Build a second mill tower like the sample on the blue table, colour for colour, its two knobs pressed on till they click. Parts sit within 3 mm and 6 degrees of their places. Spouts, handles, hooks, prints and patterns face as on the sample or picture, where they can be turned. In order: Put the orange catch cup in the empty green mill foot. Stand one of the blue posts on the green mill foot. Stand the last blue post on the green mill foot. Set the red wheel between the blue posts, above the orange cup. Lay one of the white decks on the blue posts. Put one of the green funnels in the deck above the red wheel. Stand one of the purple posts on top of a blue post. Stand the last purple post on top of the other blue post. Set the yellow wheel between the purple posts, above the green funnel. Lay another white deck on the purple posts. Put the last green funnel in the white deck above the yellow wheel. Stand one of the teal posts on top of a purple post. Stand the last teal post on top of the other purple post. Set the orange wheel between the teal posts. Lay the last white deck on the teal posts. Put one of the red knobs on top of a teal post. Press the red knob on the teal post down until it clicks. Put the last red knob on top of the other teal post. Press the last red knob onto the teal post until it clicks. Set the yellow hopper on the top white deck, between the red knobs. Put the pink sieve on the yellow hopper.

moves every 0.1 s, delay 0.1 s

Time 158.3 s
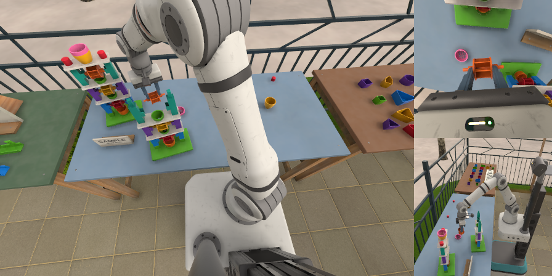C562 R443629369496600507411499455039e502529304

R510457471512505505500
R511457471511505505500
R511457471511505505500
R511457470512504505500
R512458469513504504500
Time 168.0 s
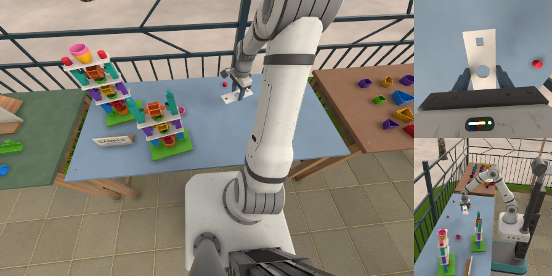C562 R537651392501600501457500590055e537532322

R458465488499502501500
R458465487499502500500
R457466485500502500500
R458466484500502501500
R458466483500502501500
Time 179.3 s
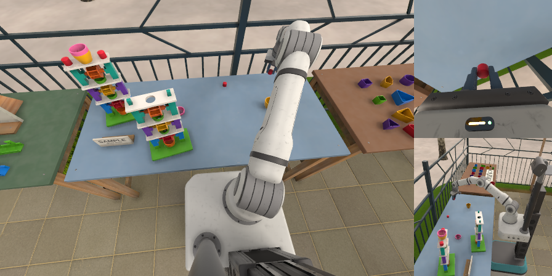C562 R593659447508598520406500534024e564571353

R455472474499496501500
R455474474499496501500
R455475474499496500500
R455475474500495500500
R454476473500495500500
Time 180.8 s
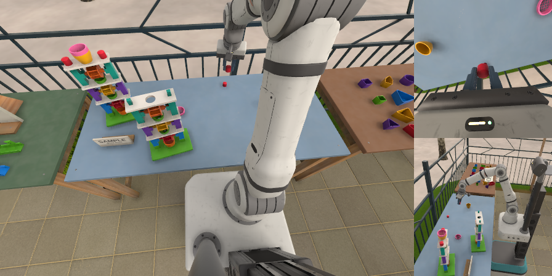C562 R523622402502598522401500511024e532525309

R457479468499496500500
R457479468499495501500
R457479467500495501500
R458478466500495501500
R458479466500496500500
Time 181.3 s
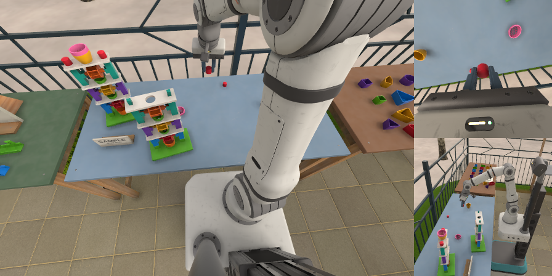C562 R500610385500598522400500503024e528519293

R458479466500496500500
R458479466499496500500
R459479465499495501500
R459479465499495501500
R459479464500495501500
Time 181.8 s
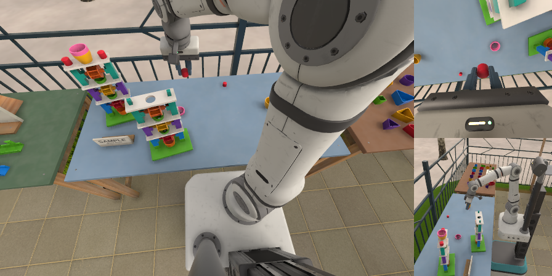C562 R479600367499598522400500495024e528517281

R459480464500496500500
R459481464499496500500
R459482464499496500500
R459482463500497501500
R460484462500498501500
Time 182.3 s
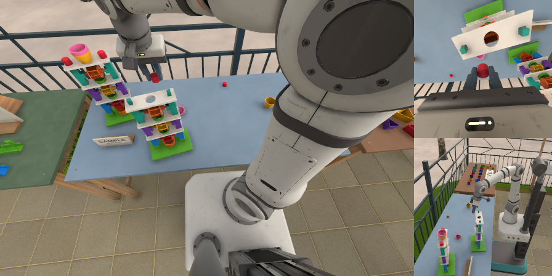C562 R457589347497598521401500488024e528516275

R463488464
R467492469499499500500
R476499479
R486504487
R494504495
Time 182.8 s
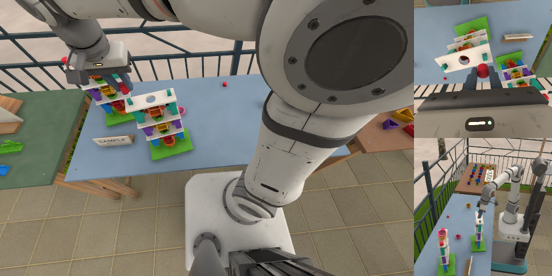C562 R441585332497598521401500486024e524517275

hold
R500500500
hold
R501501500
R500507500
R500514501
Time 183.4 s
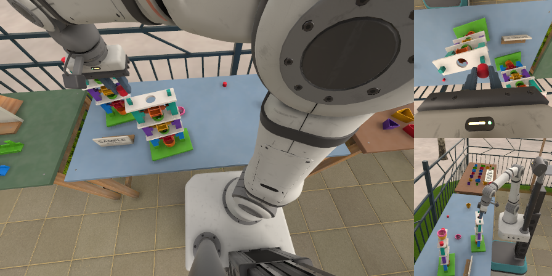C562 R441587331496598521401499486024e524517275

R500516500
R501514500
R500512500
R500511500
R500507500
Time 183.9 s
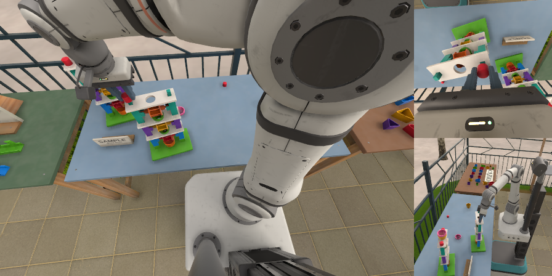C562 R441594331496598521401499486024e522517275

hold
hold
R500503500
R500505500
R500505500
R500503500500500500513
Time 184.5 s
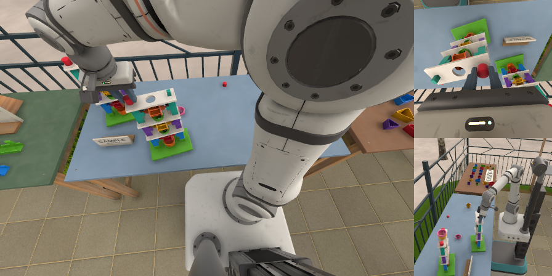C562 R441596331496598521401499486024e522517276

hold
hold
R500500500
R500499500
R500493500
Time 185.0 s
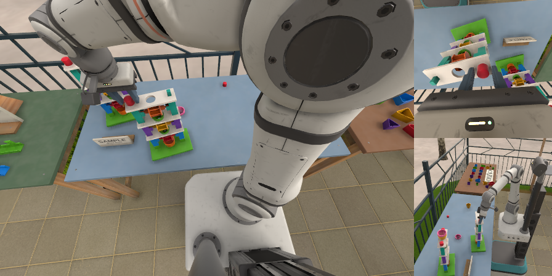C562 R441597331496598521401499486037e522517276

R500487500
R500487499495500500500
R500490498490500499500
R500494500488500498500
R500496499489500498500
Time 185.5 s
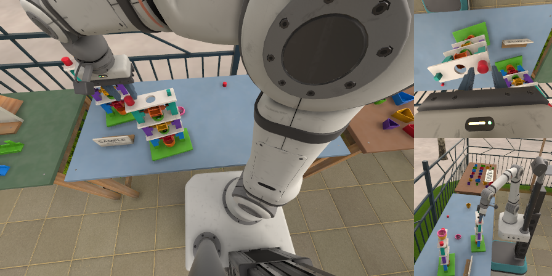C562 R441592331497599514401499486037e521517277

R501497499491500499500
R501498500494500499500
hold
hold
hold
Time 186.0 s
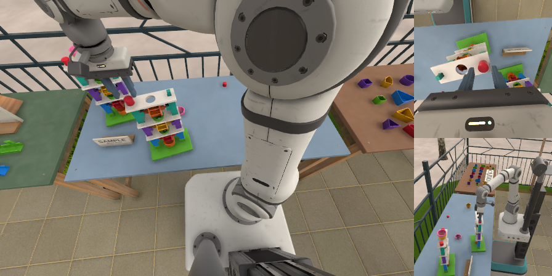C562 R441591331499600501401500486037e518518280

R500500499500500500463
hold
hold
hold
hold
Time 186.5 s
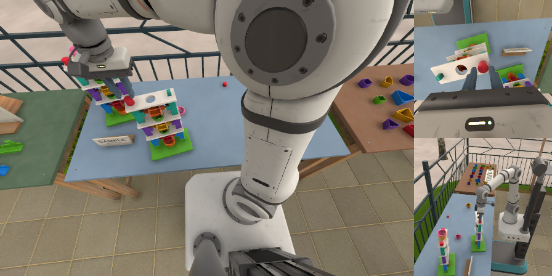C562 R441591330499600501401500486022e518518280

hold
hold
hold
R500502500
R500506500
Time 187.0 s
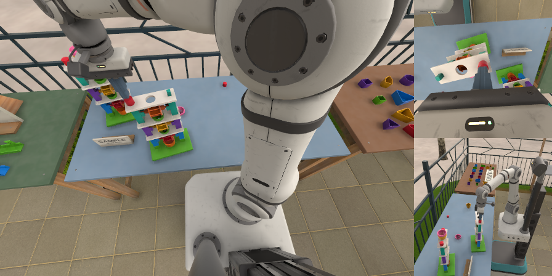C562 R441591330499600501401500486000e518518280

R500509500
R500510500
R500511500
R500515501
R500517501
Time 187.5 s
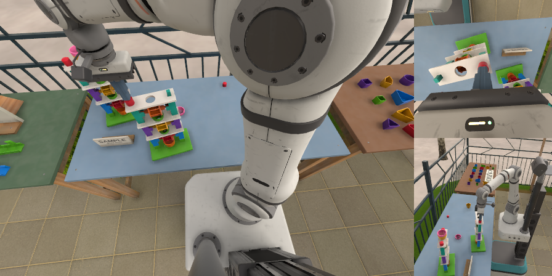C562 R440593331499600501401499486000e517518280

hold
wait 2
R500508500
R500499501
R502487503
R506477508500500500540
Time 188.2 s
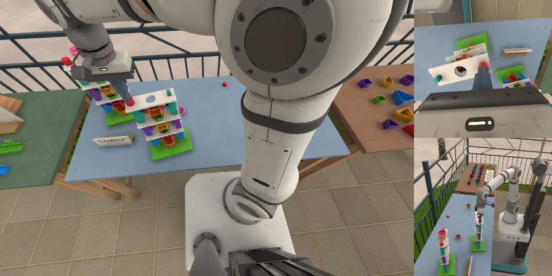C562 R441593330499600501401499486000e518518280

R515481518500500500540
R523493530500500500540
R530505538500500500537
R533513541
R534520541
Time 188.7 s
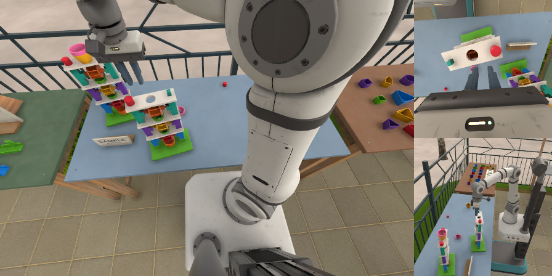C562 R450587342499600501401499486024e520518282

R533523541
R533524540
R532525540
R531526540
R531526540
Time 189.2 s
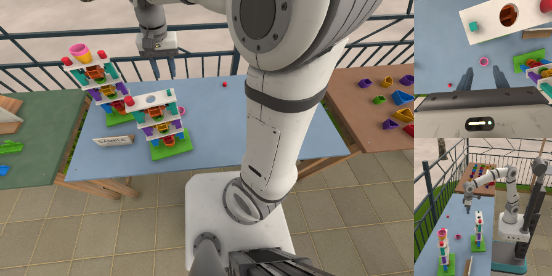C562 R467599363499600500401499486043e520519290

R532526539
R532526539
R531527539
R531527539
R531527539
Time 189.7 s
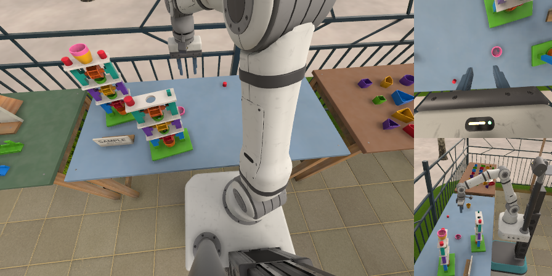C562 R483613384499600500401499486043e520524304

R532527539
R531528539501499500500
R531528538
R531528538
R531528538
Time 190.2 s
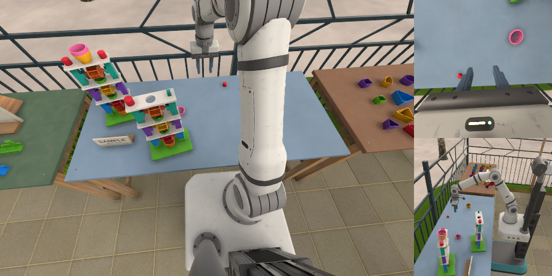C562 R500627405499600501401499486043e522533322

R530529538
R530530537
R530531537
R529533536
R527535534
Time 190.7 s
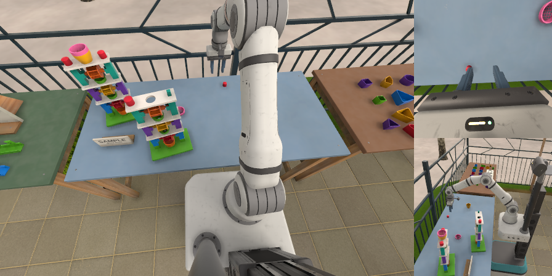C562 R515643425499600501401500486043e527547340

R526537532
R521538527
R516537520
R509528511
R504518505
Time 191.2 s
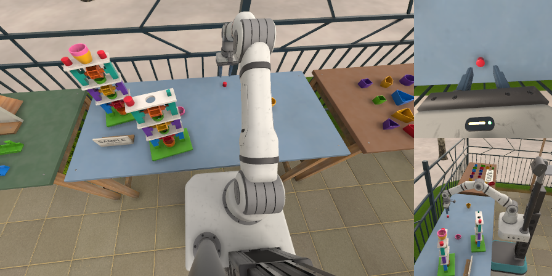C562 R527662440500600501401500486043e532566354

R500508501
hold
hold
R500499500
R500500500
R500506500
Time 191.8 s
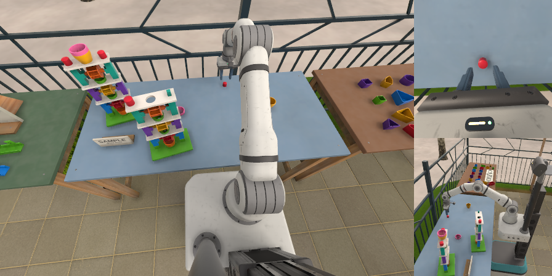C562 R528667441500600501401500486043e533569356

R500513500
R500520500
R500523500
R500521499499500499500
R500516500499500499471
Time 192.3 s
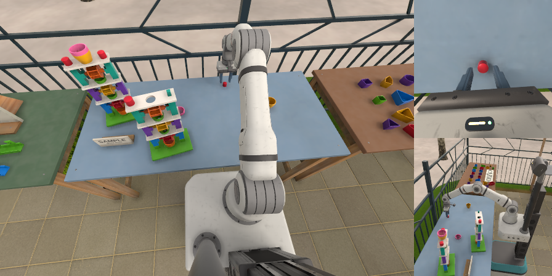C562 R528675441500600501401500486043e532573358

R500510500500500500500
R500505500
hold
hold
hold
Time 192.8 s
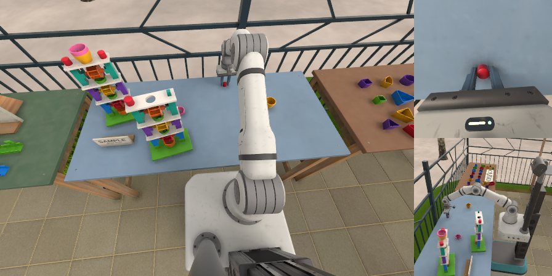C562 R528680441500600501401500486025e532576360

hold
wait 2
R500491499
R499481498
R496468493
R492461487
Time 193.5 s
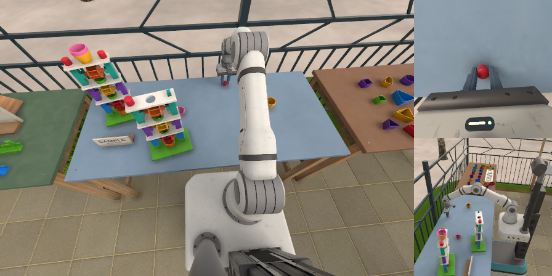C562 R528676441500600501401500486024e532574358

R487456478
R484456471
R481458467
R480461465
R479463463
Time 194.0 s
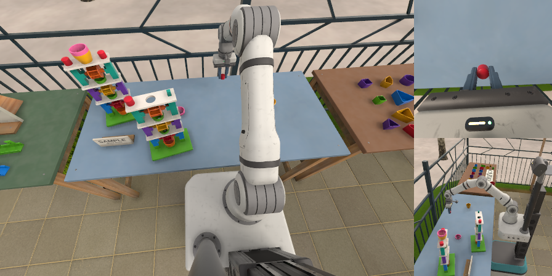C562 R521655429500600501401500486024e529554346

R478464462
R477465462
R477466462
R478466461
R477466460
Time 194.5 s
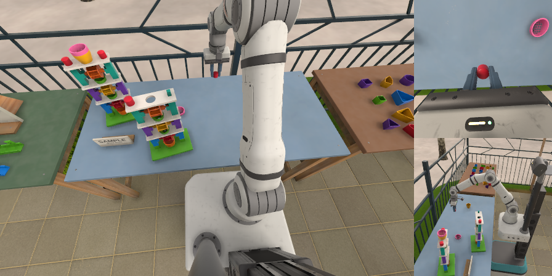C562 R510636410500600501401500486024e525536327

R477467460
R477467461
R477467461
R477467461
R477468460
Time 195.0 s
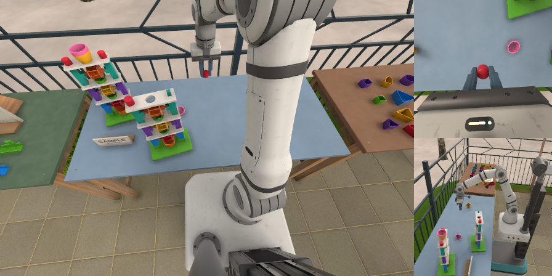C562 R498619389500600501401500486024e524524306

R477468460
R476468461
R476468460
R476468460
R476469460
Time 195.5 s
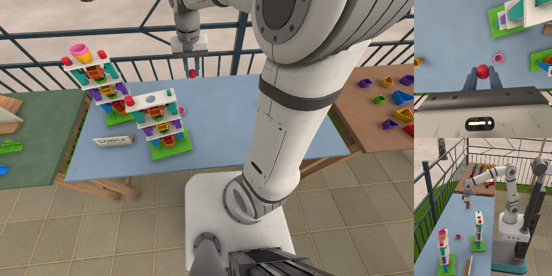C562 R486602368500600501401500486024e526518287

R476470459
R476472459
R478477463
R481485469
R487495479
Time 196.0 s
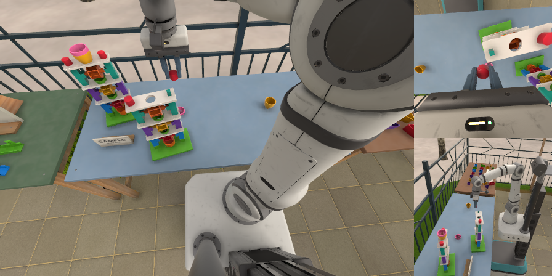C562 R474587347500600501401500486024e531516274

R493503487
R497504495
hold
hold
hold
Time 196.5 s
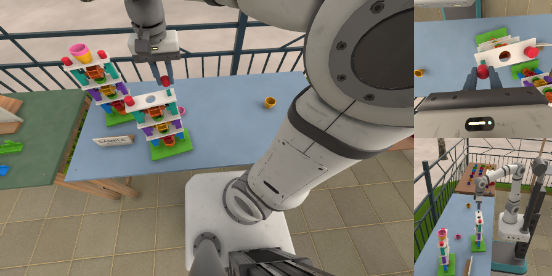C562 R470587340500600500401500486024e532516272

R500507500
R500515500
R500517500
R500514500
R500512500
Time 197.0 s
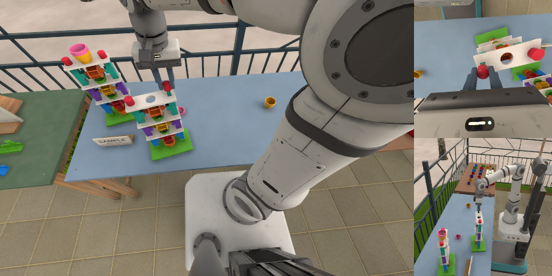C562 R470592340500600500401500486024e532516273

R500511500
R500507500
hold
hold
hold
R500503500
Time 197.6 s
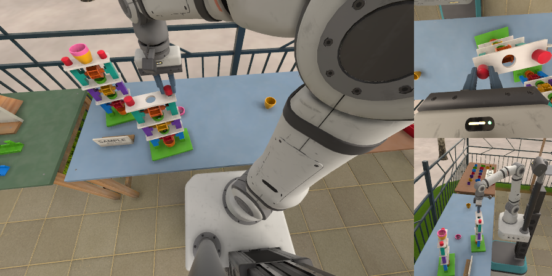C562 R470596340500600500401500486024e531516273

R500505500
R500505500
R500503500500500500513
hold
hold
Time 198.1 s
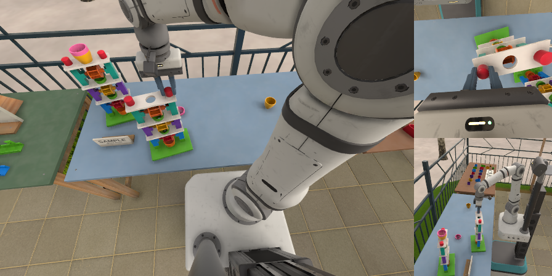C562 R470598340500600500401500486024e531516274

hold
hold
R500500500
R500499500
R500492500
R500485500
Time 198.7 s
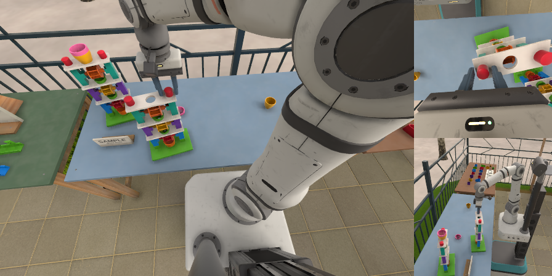C562 R470598340500600500401500486037e531516274

R500483500
R500486500
R500492500
hold
hold
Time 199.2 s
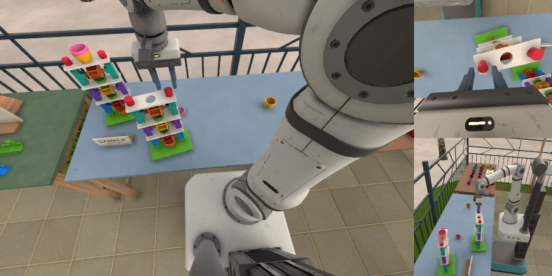C562 R470591340500600501401500486037e532516273

R500500500500500500462
hold
hold
hold
hold
hold
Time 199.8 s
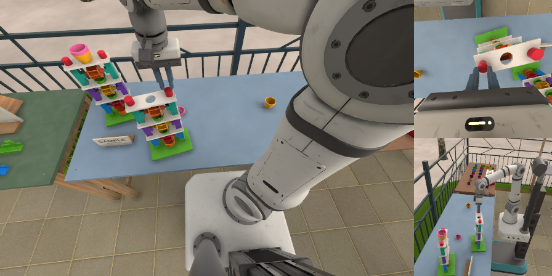C562 R470591340500600500401500486012e532516273

hold
hold
R500502500
R500506500
R500509500
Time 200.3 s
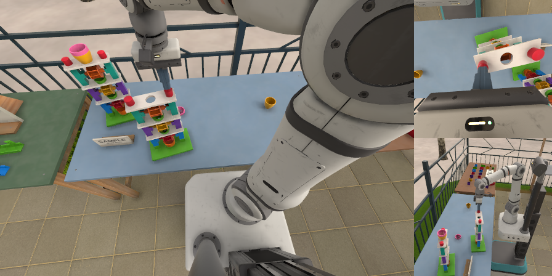C562 R470592340500600501401500486000e532516273

R500510500
R500511500
R500515500500500500500
R500517500
hold
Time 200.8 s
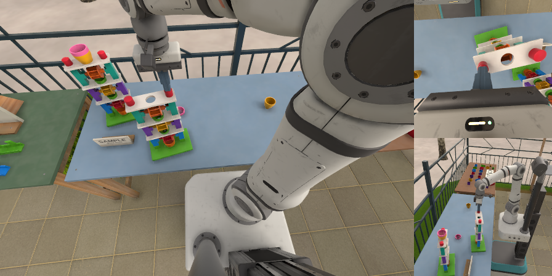C562 R470593341499600502401499486000e532516273

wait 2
R500508500
R500499501
R503487502
R508477504500500500540
R520481508500500500540
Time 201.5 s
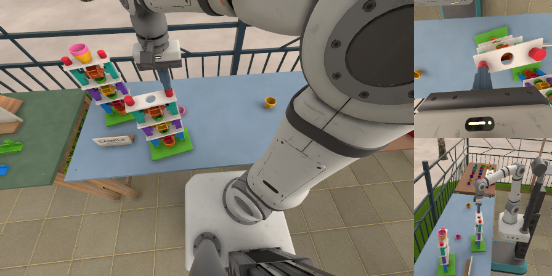C562 R471591340499600501401500486000e532516272

R532493515500500500540
R542506520500500500540
R546514522500500500540
R547520522500500500540
R547524522500500499540
